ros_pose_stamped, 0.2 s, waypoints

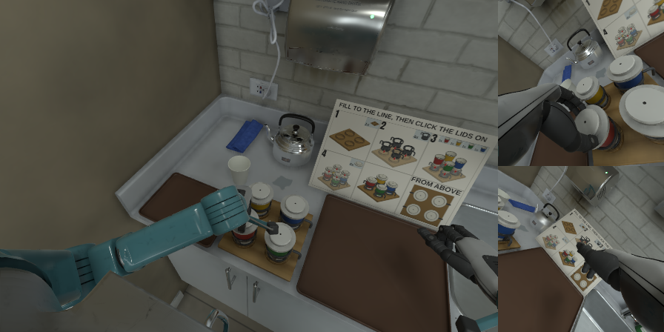R 408 -228 203, 25 5 -97, 95 20 26, 0, tips 65 95 80, 23 80 105, 4 84 111. L 388 187 125, 1 -1 -100, -94 -34 -1, 50, tips 15 -14 124, 23 -79 125, 7 -79 125. Base. Head 25 47. Camera 91 34 676, 62 29 -73, 42 -91 0
right_pose: {position: {x: 0.4081, y: -0.2280, z: 0.2028}, orientation: {x: 0.624, y: 0.770, z: 0.101, w: 0.082}}
right_gripper: {position: 0.0000}
right_thumb: {thumb_x: 0.0646, thumb_y: 0.0954, thumb_z: 0.0796}
right_index: {index_x: 0.0233, index_y: 0.0803, index_z: 0.1045}
right_middle: {middle_x: 0.0044, middle_y: 0.0841, middle_z: 0.1107}
left_pose: {position: {x: 0.3880, y: 0.1866, z: 0.1250}, orientation: {x: 0.819, y: -0.573, z: 0.008, w: 0.002}}
left_gripper: {position: 0.0499}
left_thumb: {thumb_x: 0.0153, thumb_y: -0.0141, thumb_z: 0.1244}
left_index: {index_x: 0.0234, index_y: -0.0792, index_z: 0.1254}
left_middle: {middle_x: 0.0065, middle_y: -0.0788, middle_z: 0.1248}
base: {forward: 0.0000, left: 0.0000, turn_left: 0.000}
head: {pan: 0.434, tilt: 0.820}

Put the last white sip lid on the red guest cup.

right_pose: {position: {x: 0.4079, y: -0.2281, z: 0.2027}, orientation: {x: 0.624, y: 0.770, z: 0.101, w: 0.082}}
right_thumb: {thumb_x: 0.0647, thumb_y: 0.0954, thumb_z: 0.0799}
right_index: {index_x: 0.0232, index_y: 0.0799, index_z: 0.1046}
right_middle: {middle_x: 0.0045, middle_y: 0.0842, middle_z: 0.1108}
left_pose: {position: {x: 0.3880, y: 0.1867, z: 0.1207}, orientation: {x: 0.819, y: -0.573, z: 0.008, w: 0.002}}
left_gripper: {position: 0.0354}
left_thumb: {thumb_x: 0.0154, thumb_y: -0.0235, thumb_z: 0.1234}
left_index: {index_x: 0.0236, index_y: -0.0746, index_z: 0.1254}
left_middle: {middle_x: 0.0066, middle_y: -0.0739, middle_z: 0.1238}
base: {forward: 0.0002, left: 0.0002, turn_left: 0.000}
